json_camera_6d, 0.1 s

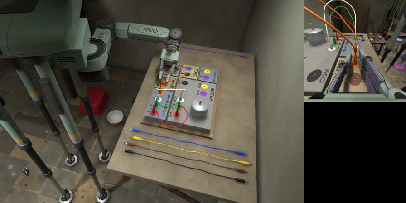R 56 -107 1111, -25 89 -37, -97 -21 15, 20. Base. Camera 845, 0 -65 -76
{"arm": {"position": [0.056, -0.107, 1.111], "rotation": [-0.055, -0.398, -0.916, -0.965, -0.213, 0.151], "gripper": 0.020}, "base": [0.000, 0.000, 0.000]}

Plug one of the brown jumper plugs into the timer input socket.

{"arm": {"position": [0.056, -0.110, 1.110], "rotation": [-0.055, -0.400, -0.915, -0.966, -0.212, 0.151], "gripper": 0.020}, "base": [0.000, 0.000, 0.000]}
